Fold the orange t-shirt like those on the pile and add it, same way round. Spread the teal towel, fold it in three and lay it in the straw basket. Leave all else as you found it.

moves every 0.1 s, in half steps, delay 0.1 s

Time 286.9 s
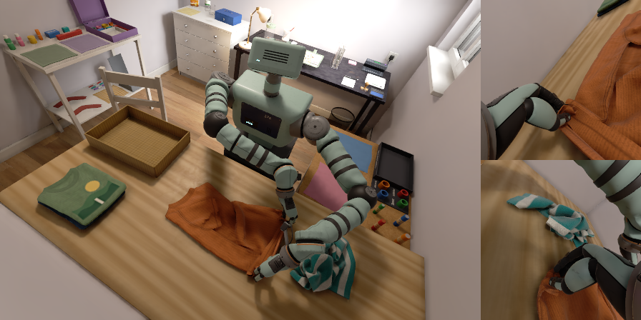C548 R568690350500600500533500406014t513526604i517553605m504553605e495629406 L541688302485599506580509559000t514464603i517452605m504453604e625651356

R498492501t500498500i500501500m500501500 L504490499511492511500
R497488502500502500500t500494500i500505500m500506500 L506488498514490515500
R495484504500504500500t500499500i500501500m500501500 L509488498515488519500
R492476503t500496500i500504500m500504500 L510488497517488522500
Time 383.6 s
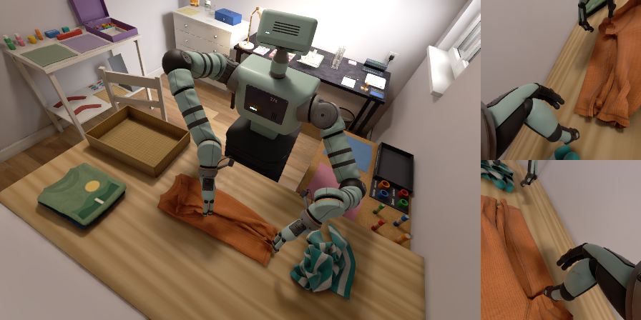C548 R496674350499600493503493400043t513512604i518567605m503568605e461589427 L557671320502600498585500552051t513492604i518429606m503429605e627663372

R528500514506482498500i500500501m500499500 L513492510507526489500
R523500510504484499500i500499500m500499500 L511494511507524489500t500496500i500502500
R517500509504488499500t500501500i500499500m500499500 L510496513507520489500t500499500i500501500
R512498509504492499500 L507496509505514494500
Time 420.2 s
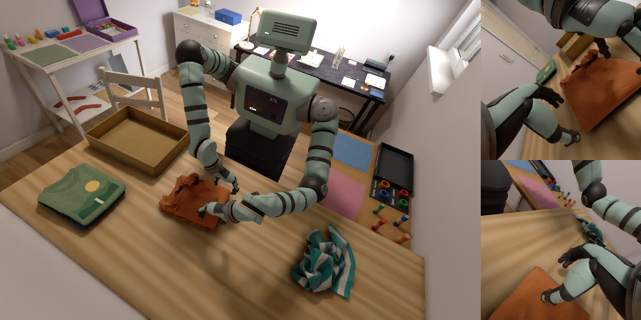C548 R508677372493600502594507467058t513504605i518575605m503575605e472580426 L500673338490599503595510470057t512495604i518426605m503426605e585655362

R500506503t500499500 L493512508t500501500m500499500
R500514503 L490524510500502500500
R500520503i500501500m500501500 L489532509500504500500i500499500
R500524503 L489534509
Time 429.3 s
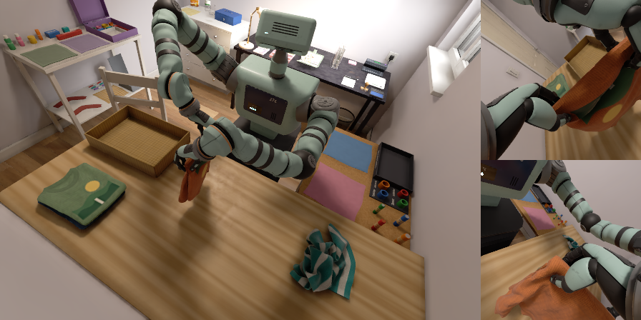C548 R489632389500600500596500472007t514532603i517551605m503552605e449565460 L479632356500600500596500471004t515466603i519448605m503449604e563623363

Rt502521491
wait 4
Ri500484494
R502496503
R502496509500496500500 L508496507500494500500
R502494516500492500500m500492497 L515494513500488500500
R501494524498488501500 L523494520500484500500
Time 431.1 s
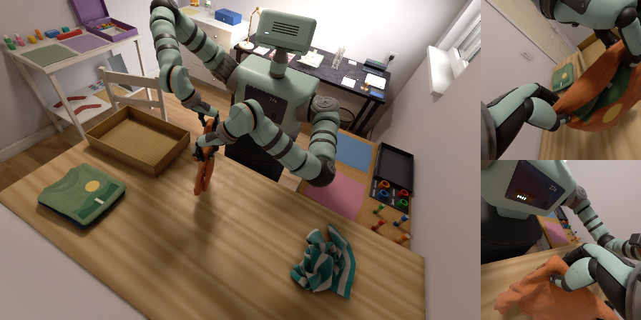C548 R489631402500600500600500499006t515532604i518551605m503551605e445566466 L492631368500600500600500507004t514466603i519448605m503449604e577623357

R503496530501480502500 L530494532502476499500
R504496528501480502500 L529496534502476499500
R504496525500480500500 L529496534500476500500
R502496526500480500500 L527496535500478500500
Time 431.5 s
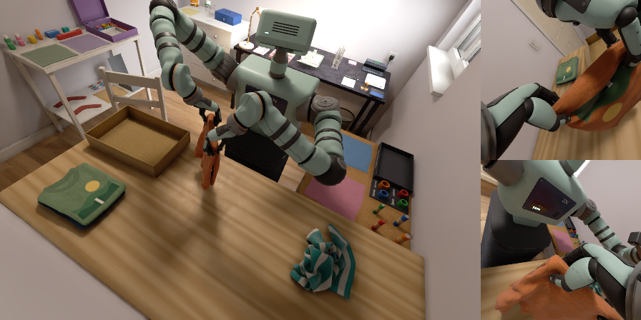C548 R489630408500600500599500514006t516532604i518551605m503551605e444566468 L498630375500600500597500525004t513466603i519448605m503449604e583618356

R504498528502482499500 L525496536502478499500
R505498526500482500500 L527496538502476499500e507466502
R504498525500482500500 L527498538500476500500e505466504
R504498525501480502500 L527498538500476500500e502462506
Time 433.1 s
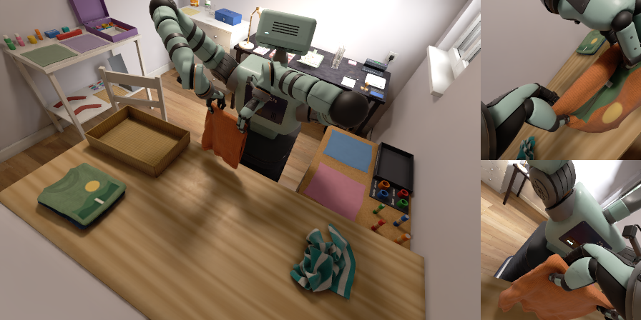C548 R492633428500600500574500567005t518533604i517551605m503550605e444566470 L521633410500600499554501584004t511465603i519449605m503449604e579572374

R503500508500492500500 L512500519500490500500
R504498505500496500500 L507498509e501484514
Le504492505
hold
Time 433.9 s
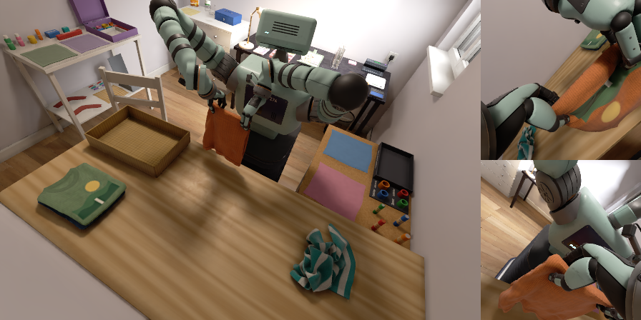C548 R493633429501600500570499571005t518533604i517551605m503550605e444566469 L523633413500600500548500588004t511465603i519449605m503449604e578568378

hold
hold
hold
hold
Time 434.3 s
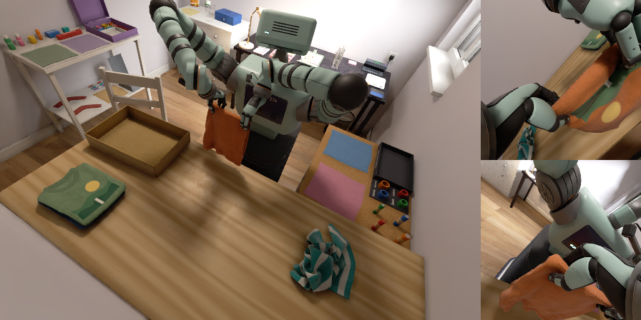C548 R493633429501600500570499571005t518533604i517551605m503550605e444566469 L523633413500600500548500588004t511465603i519449605m503449604e578568378

hold
hold
hold
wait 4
R501510502 L503510500
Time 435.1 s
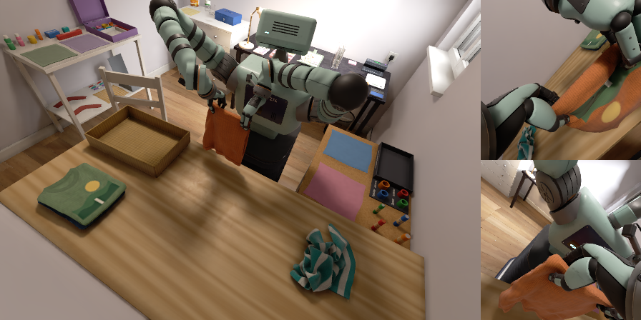C548 R493633429501600500570499571005t518533604i517551605m503550605e444566469 L523633413500600500548500588004t511465603i519449605m503449604e578568378

R500526497 L502526499
R495536491 L498536491
R492540483 L494540482502500499500
R485536471500498500500 L487538470504500499500e493550465
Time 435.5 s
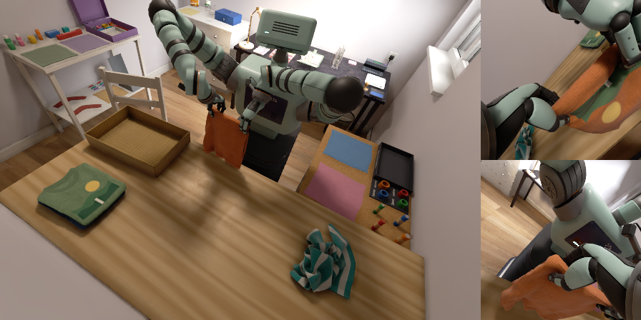C548 R492640428501600500570499571005t518533604i517551605m503550605e443569465 L522640412501600500548500588004t511465603i519449605m503449604e575573375

R479530460 L481532459504500499500e501558459
R478528456498498501500 L477530454503500498500e503556462
R480528458 L477528454503498498500e506554465
R479530460498498501500 L480530458504500499500e507558469
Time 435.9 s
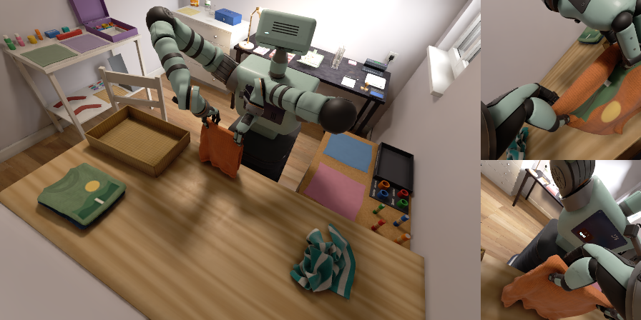C548 R487648418501600500569499572005t518533604i517551605m503550605e443573456 L517648402503600503548496588004t511466603i519449605m503449604e575585367

R479530463 L481532459504500499500e509558470
R479532463498498501500 L481532459504500499500e509560473
R481534462 L481532459505500496500
R482534464500498500500 L481534459505500496500
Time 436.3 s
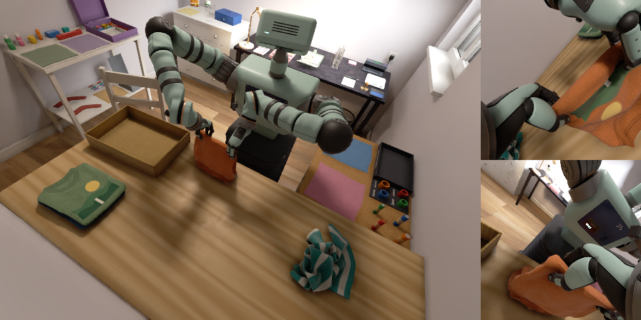C548 R482655411500600500568499573005t518533604i517551605m503550605e444577450 L513654394504600507548492587004t511466603i519449605m503449604e576594362

R480534465 L481536462506500498500
R480536465498498501500 L482536464506500498500
R483536465 L482538464506500498500t504480491
R483536468 L482538464506500498500
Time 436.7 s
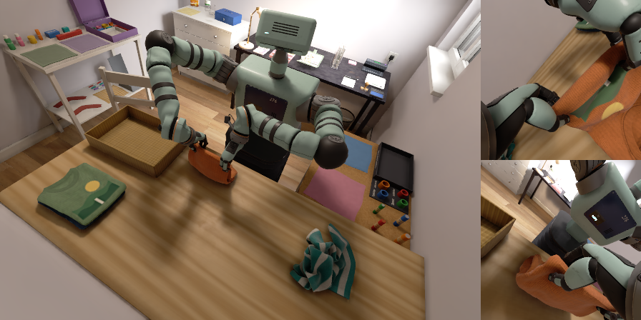C548 R478663402501600501567499574005t518533604i517551605m503550605e445584442 L508663386507599511548487587004t511466603i519449605m503449604e577605359

R483538468498498501500 L482538464506498498500
R483538468 L483540465505500496500
R483538468 L482540464505500496500
R481538466500498500500 L482538464508500497500
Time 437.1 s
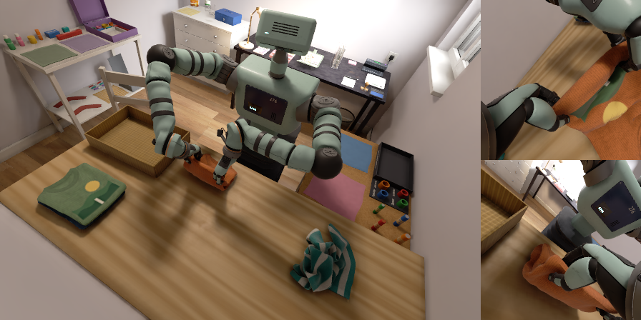C548 R473673393500600501567499575005t518533604i517551605m503550605e447594434 L503673377510598517547480586004t511466603i519449605m503449604e577617357

R480536465502498499500 L482536464508500497500
R482536464500498497500 L482536461508500497500e496548501
R483534465500498497500 L482536461506500498500
R484530469502500499500 L483532465506500498500
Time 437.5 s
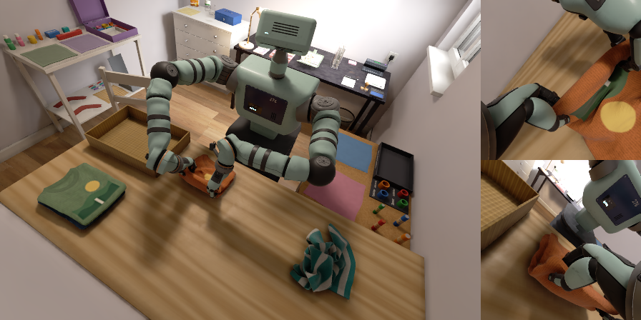C548 R469681386502600502566497575005t518533604i517551605m503550605e450603428 L499681369513597522546474585004t511466603i519449605m503449604e576624357

R485526474502500499500 L485526471506500498500
R488520481502498499500 L490520480503500498500
R493512488t498522490 L493512485502500499500
R496504495
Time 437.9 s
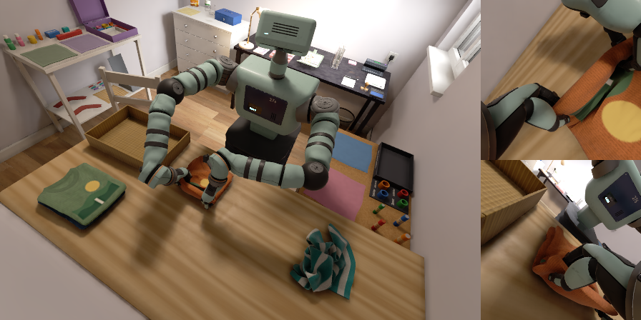C548 R466688379504600505565494576005t518533604i517551605m503550605e455613422 L496688363515595526546470583004t511466603i519449605m503449604e574630358

hold
Ri499483493
hold
hold
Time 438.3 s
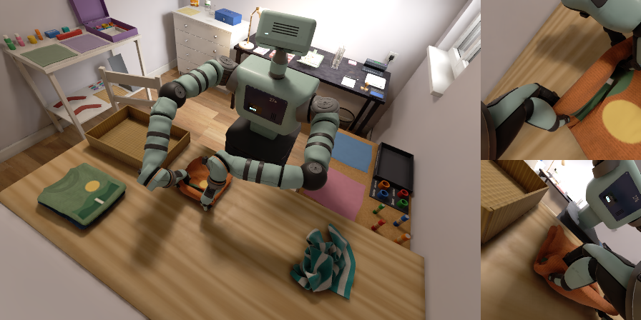C548 R465689378504600504565494576005t518533604i517551605m503550605e456615422 L495689362515595527546469583004t511466603i519449605m503449604e573630358

hold
R502498503
L501498502
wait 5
R501498504498500501500
R501498504497500502500 L501496502498498501500m500507498
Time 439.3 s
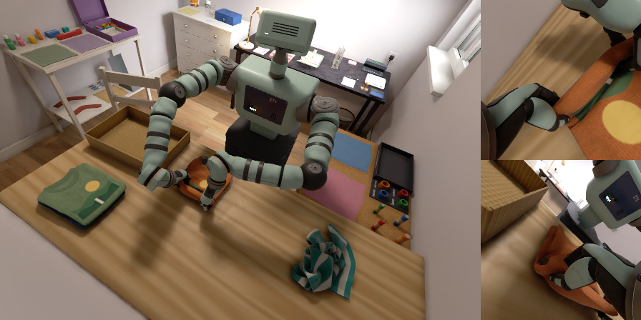C548 R465689378503600504565495576005t517533604i515551605m503550605e456615422 L495689362515595527546469583004t511466603i519449605m503449604e573631358

R501496502497500502500t498516494i502487496m501495498 L501496502497500502500t503485494i498511496m500506498
R500496500495500504500t496503498i502495498m500499499 L502496499497500502500t502498499i498503499m500501500
R500498500494500505500t495494500i502501500m500503500 L500496497497500502500t502507501i499498500m500498500
R500496500494500505500t495495500m500502500 L499498498494500502500t502508501m500498501
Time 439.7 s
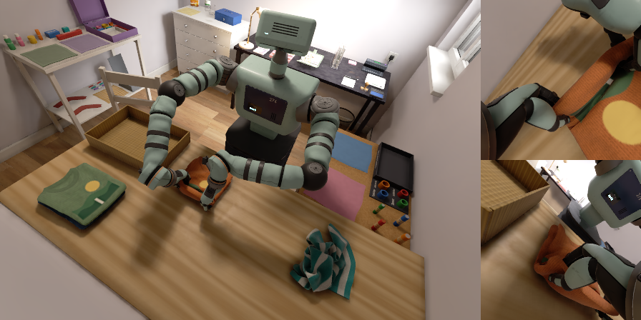C548 R465689378501600502565498576006t517532604i517551605m504550605e455613422 L495689362514596525546471584005t511467604i519449605m503449605e574631358

R500494500495500504500t496492500i501505500m500506500 L499498498494500502500t501511500i499495500m501495500
R499494498495500504500t497495500m500504500 L499496498495500504500t500508500i499497500m500498500
R499496496494500505500t498491500i501508500m500507500 L498494497497500502500t500508500i500494500m500494500
R499496496494500505500t500497500i500503500m500502500 L498494494496500501500t500503500i500497500m500497500
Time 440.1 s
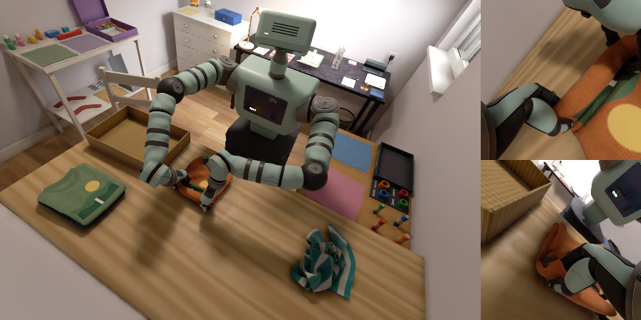C548 R464688377498600498565503576020t512523604i518555605m503556605e455611423 L495689361512597522546475585020t513477604i517445605m504445605e574631358

R498494497495500504500t501495500i500505500m500505500 L498496494494500502500t500505500i500494500m500494500
R496492495495500504500t501499500i500502500m500502500 L498496494495500504500t500501500i500498500m500497500
R498494494494500505500t501495500i500506500m500506500e508496497 L498496494497500502500t500506500i500494500m500493500
R498494494494500505500t500498500i500502500m500502500e511494494 L497494492494500502500t500502500i500498500m500497500
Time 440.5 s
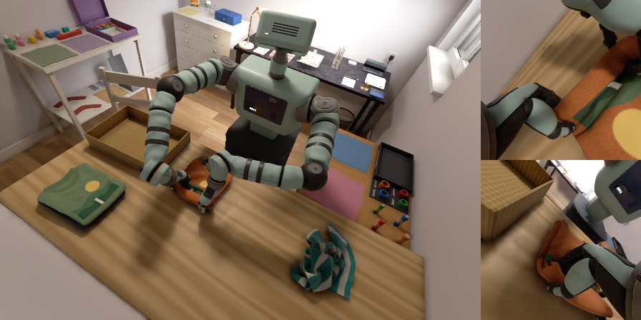C548 R463688375495600494565508576030t512518604i518561605m503560605e455610423 L494688359510598518547479586030t513482604i517439605m503440605e574631358

R497492492494500505500t500493500i500506500m500507500e509496495 L495494494494500502500t500507500i500493500m500493500
R497492492495502506500t500498500i500502500m500502500e505502496 L495494491495500504500t500502500i500498500m500498500
R496488488492504509500t500493500i500506500m500507500 L493490488489500506500t500507500i500494500m500494500
R495486486489506509500t500498500i500502500m500501500 L492486483485500509500t500502500i500498500m500499500
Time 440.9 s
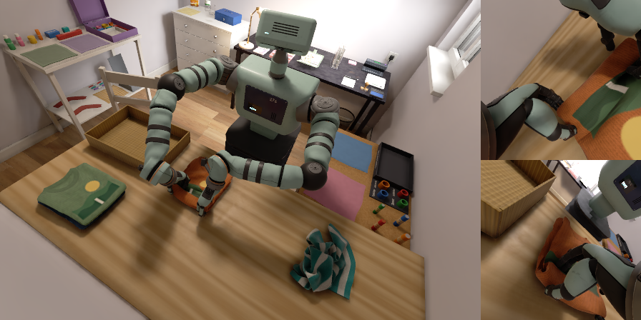C548 R462687372490599489565515575040t512513604i518566605m503566605e456607423 L492687356508599514547484587040t513487604i518434605m503434605e574631358

R493484485489506509500t500494500i500506500m500506500 L491484482485500509500t500506500i500494500m500495500
R493482485490504510500t500498500i500502500m500501500 L492484483486500508500t500502500i500498500m500498500
R494484489493502508500t500495500i500504500m500504500 L493486488488500507500t500505500i500496500m500495500
R498490494495502504500 L497490492491500505500t500503500m500497500
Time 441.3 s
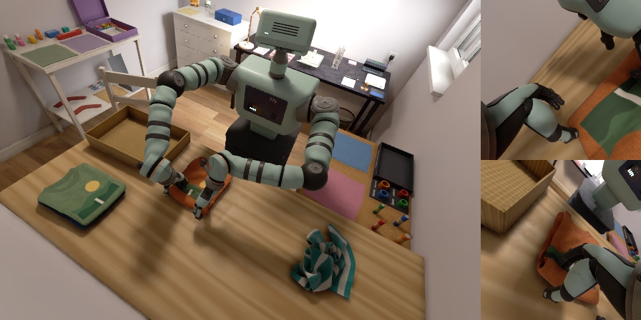C548 R460684368482597482566526571049t512509605i518570605m503570605e456605424 L490685351501600503548497588049t512491604i518430605m503430605e574630358

R500494497 L498494497
hold
hold
hold
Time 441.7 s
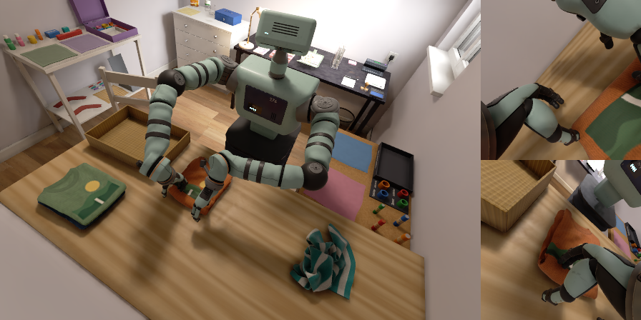C548 R460683367481596480566527570054t512506605i518572605m503572605e456605424 L489684350500600500548500588054t512494604i518428605m503427605e574630358

R501490504500504500500t501500500 L504490502500508500500
R501484507500508500500t501501500i500499500 L507480502500516500500
R502478509500512500500m500499500 L510472503500526500500
R502474509502516499500t500502500 L511468501500532500500
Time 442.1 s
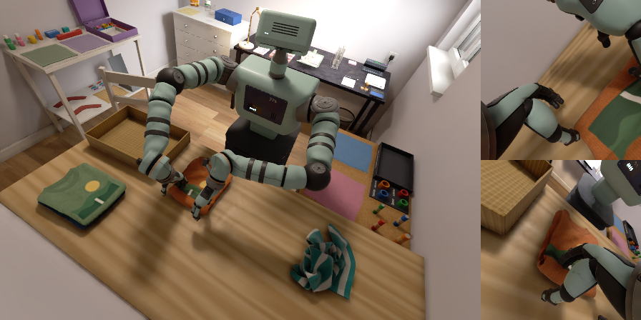C548 R459681368481596481569527567054t513506605i518572605m503572605e455603424 L490682350500600500555500583054t512494604i518428605m503427605e576629358

R501472512502518496500t500505500i500497500m500498500 L512468503500534500500
R500474510500518497500t500502500i500498500 L515468506500536500500
R500476510502518499500t500506500i500496500m500498500 L516474508500536500500
R501478512502518499500t499500500i500499500m501500500 L516480508500536500500
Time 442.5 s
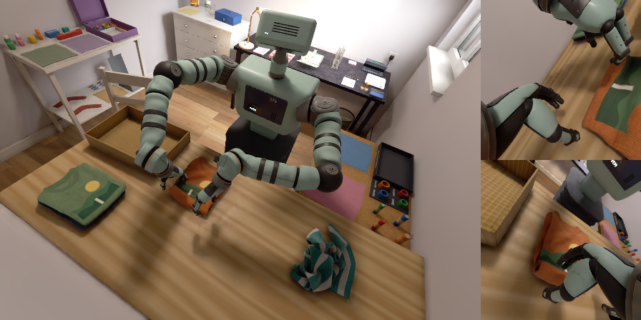C548 R459675370480597485579525556048t513509605i518569605m503570605e452599428 L493675351500600499578500563054t512494604i518428605m503427605e585627355

R501480512502518499500m500499500 L516484508501536502500
R501482512502516496500t500498500 L517488509501534502500
R500482510502514496500t500499500 L520492512501534502500
R499484511502514496500 L519492515500536503500
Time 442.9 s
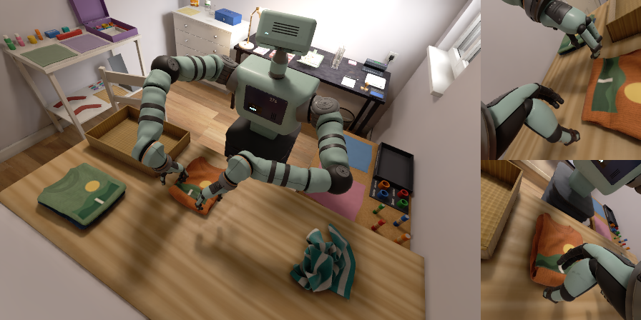C548 R459672372480597489586523546047t512509605i518569605m503570605e450596430 L497673353499600500592501539054t512494604i518428605m503427605e593627354

R500484513500514497500 L522492516500536503500
R501484512500514497500t500501500m500499500 L525494519501536502500
R501484512502514496500 L524494522501536502500
R501484512502514496500i500499500 L526494523500536503500
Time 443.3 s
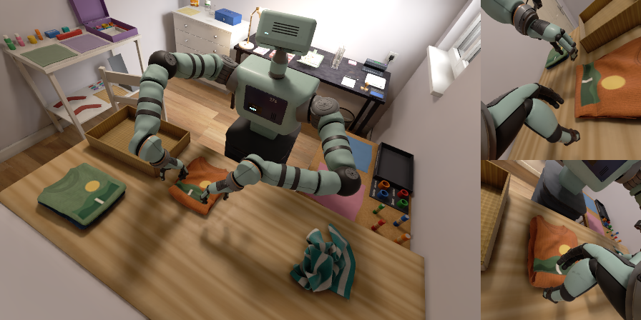C548 R459669374481598492591521537047t512510605i518569605m503569605e448594433 L501672356497600500599503516054t512494604i518428605m503427605e598628354

R501486512500514497500i499500500 L528494526500536503500
R500488513500514497500i500499500 L531496527500534500500
R501488512502514496500 L531494529501534502500
R501488512502514496500 L532496531501536502500
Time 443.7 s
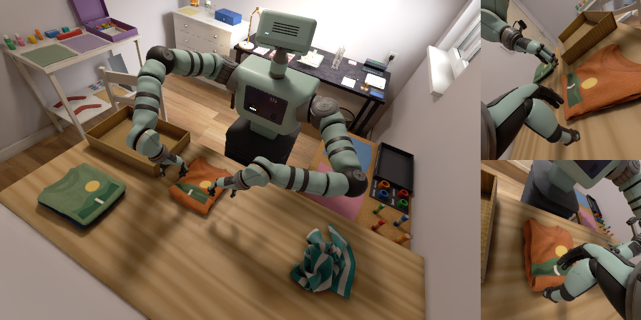C548 R459667376483598494595518527046t513510605i518568605m503569605e446592436 L507671362496600501599504488054t512494604i518428605m503427605e604630355

R501490512500514497500m500499500 L533496533500536503500
R501492512500514497500 L536496533500536503500
R501492512502512496500t500501500 L532496531500532500500
R500494510500510497500 L528498529500526500500
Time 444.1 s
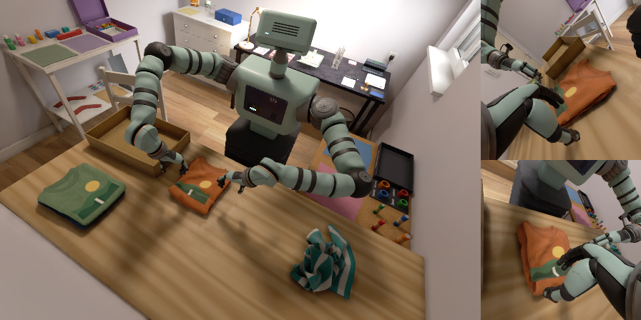C548 R460665378485599497597515517045t513510605i518568605m503568605e444591439 L514671368494600502592506462054t512494604i518428605m503427605e610632356

R502496509502508499500 L521498524501520502500
R501496507502506499500 L515498516502514499500
R501496504 L509498508502508499500
hold
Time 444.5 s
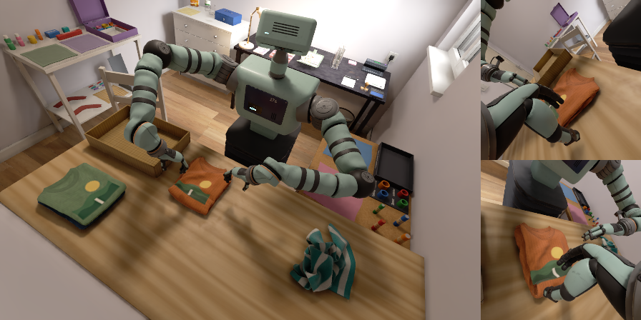C548 R460665379486599499598514511045t513511605i518568605m503568605e442590441 L519671373494600503586507450054t512494604i518428605m503427605e612632356

hold
hold
R504498502497502500500
R512500496495506496500e503498500
R524500489491510492500e504500495
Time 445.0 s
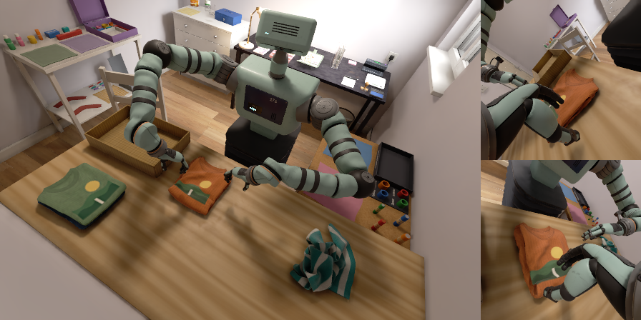C548 R460665379486599498598514511045t513511605i518568605m503568605e442590442 L519671373494600504586507449054t512494604i518428605m503427605e613633356

R536500485489516489500e498502501
R547498479485522484500e497502502
R553496474481530479500e492504506
R559490469483540475500e491506507
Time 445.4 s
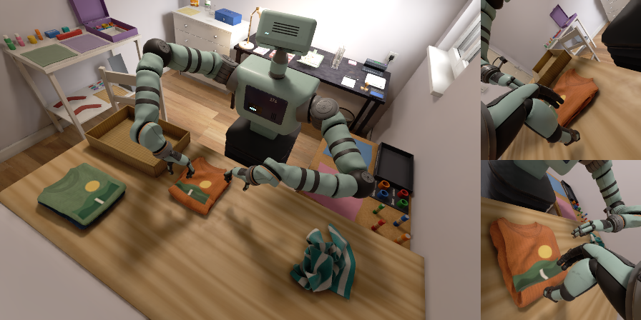C548 R468665375494599491600505498044t513511605i518568605m503568605e442589442 L519671373494600504586507449054t512494604i518428605m503427605e613633356

R563486467485548471500e489508509
R559480465485556468500e487506513
R548478468489564466500e488502514
R539478475496572465500
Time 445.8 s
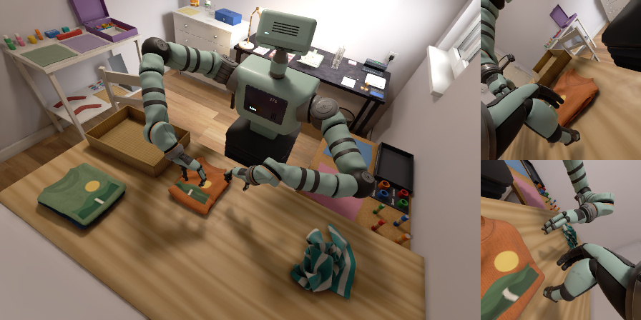C548 R481663366509597479591483463044t513511605i518568605m503568605e440589444 L519671373494600504586507449054t512494604i518428605m503427605e613633356

R525482483503576465500
R511490494508580468500
R496500508514582472500
R484508525519580475500e488506514
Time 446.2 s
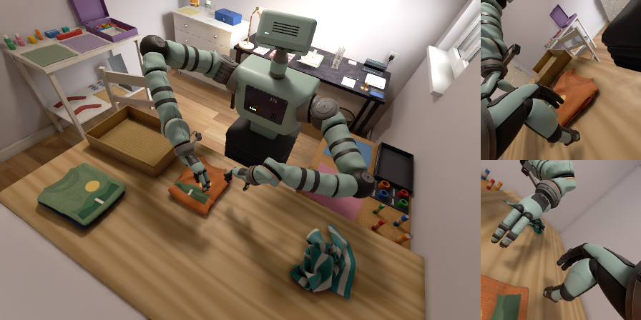C548 R487660362519594472550466420044t513511605i518568605m503568605e438589448 L519671373494600504586507449054t512494604i518428605m503427605e613633356

R476518541522576483500e487506515
R471524558525570490500e491506512
R470528569526564498500e493502511
R471526576526556505500e495500509
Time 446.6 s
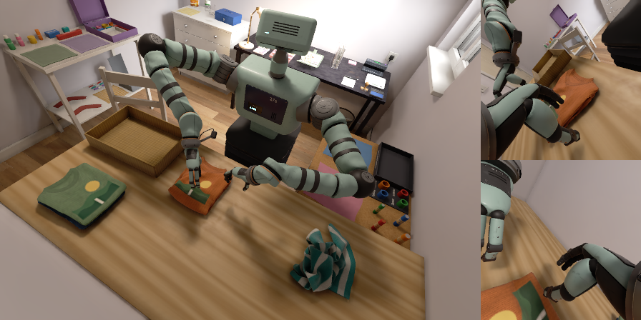C548 R482665372516596479485481403044t513511605i518568605m503568605e434590453 L519671373494600504586507449054t512494604i518428605m503427605e613633356

R472520578526546508500e496500508
R475516575523538510500e496498508
R480510569519530511500e499496506
R484506558516522511500e500500503
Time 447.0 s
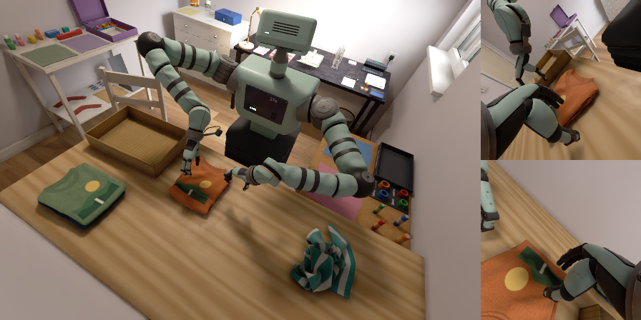C548 R475670389506599492454496411044t513511605i518568605m503568605e433590455 L519671373494600504586507449054t512494604i518428605m503427605e612633356

R488500543513516510500e498500501
R492498526508510507500e502498499
R497498512505504504500e500502497
Re500502497
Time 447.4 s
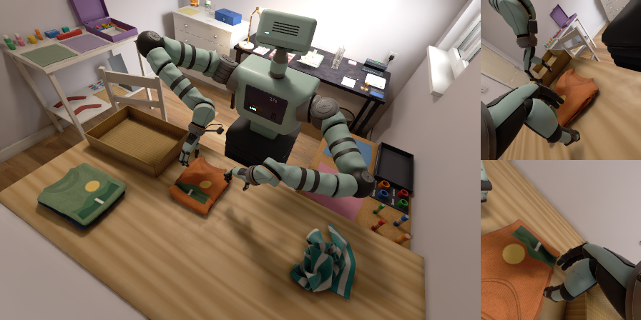C548 R473671397501600499445500416044t513511605i518568605m503568605e433590456 L519671373494600504586507449054t512494604i518428605m503427605e612633356

hold
hold
hold
R500498503 B496500500
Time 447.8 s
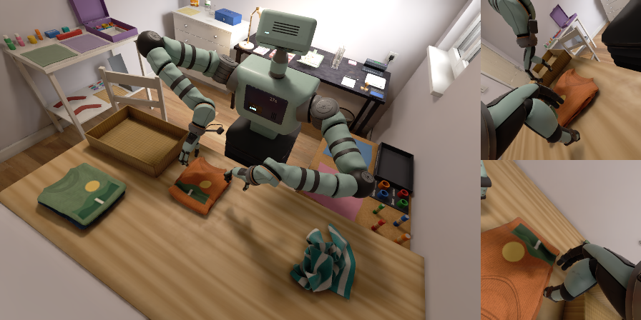C548 R473671398500600501445500417044t513511605i518568605m503568605e433590456 L519671373494600504586507449054t512494604i518428605m503427605e612633356

B483500500
B468500500
B458500500
R509490515 B457500500
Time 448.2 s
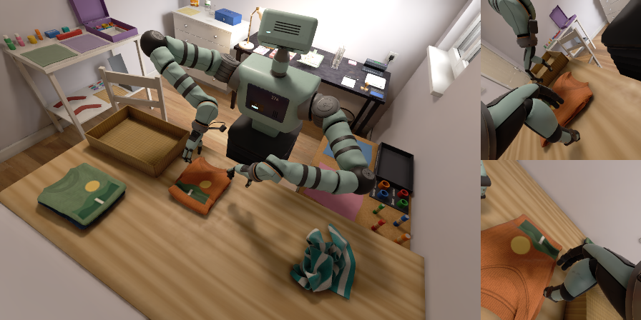C548 R476671405500600501445501417044t513511605i518568605m503568605e436590462 L523671380495600504586507449054t512494604i518428605m503427605e616632363

B464500500
B479500500
L489506483502500499500
hold
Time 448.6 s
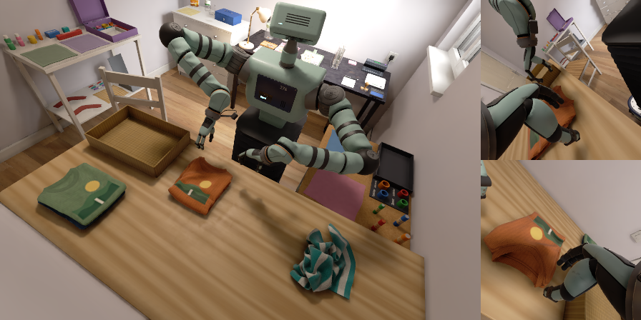C548 R485670420499600499445499417044t513511605i518568605m503568605e444590475 L531670395494600503586507449054t512494604i518428605m503427605e623633376

hold
hold
hold
hold
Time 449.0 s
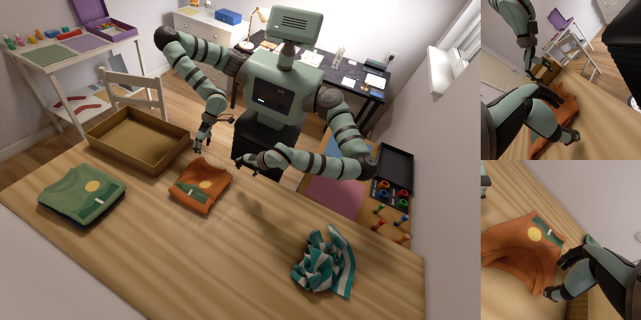C548 R483671416500600501445501417044t513511605i518568605m503568605e444590475 L529671391494600504586507449054t512494604i518428605m503427605e623633376

hold
hold
hold
hold
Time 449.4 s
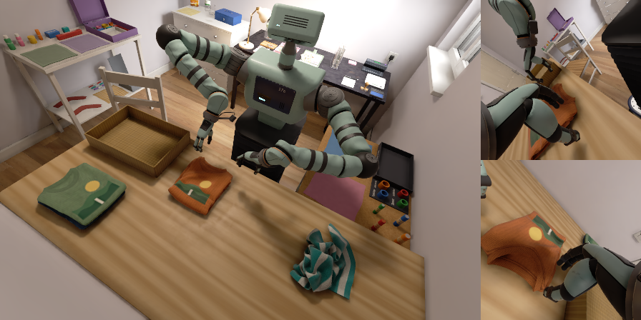C548 R483671417500600501445501417044t513511605i518568605m503568605e444590475 L529671392494600504586507449054t512494604i518428605m503427605e623633376

R501500504498500501500 L492502503
R500504503497500502500t500499500i500501500m500501500 L482506504500502500500
R497510500495498504500 L471514502501504502500
R496516498494498502500t500498500i500502500m500502500 L462522499500504503500
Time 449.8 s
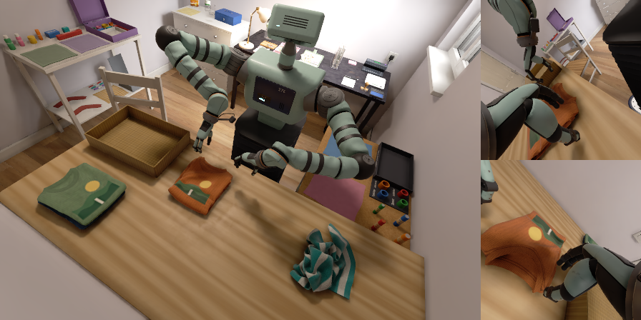C548 R483672417499600499445498416045t513511605i518568605m503568605e444591475 L527672392494600504585507448054t512494604i518428605m503427605e621634375

R495520496494498502500t500498500 L463526498500504503500
R496522498495498504500t500497500i500503500m500502500 L467524500501504502500
R497524500494498505500m500502500 L473524501501504502500
R500526500492498503500t500498500i500502500m500502500 L480526500500504503500
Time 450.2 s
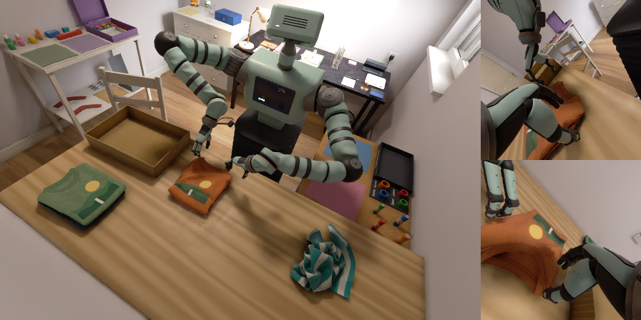C548 R481678416496600494447493416050t512508605i518571605m503571605e442596472 L518679392493600506583509445054t512494604i518428605m503427605e611640376

R501526502492498503500t500498500i500502500m500502500 L484528502500504503500
R501528502495498504500m500502500 L488528501501504502500
R500530500497498502500 L494528502
R500530500 L497528502498502501500
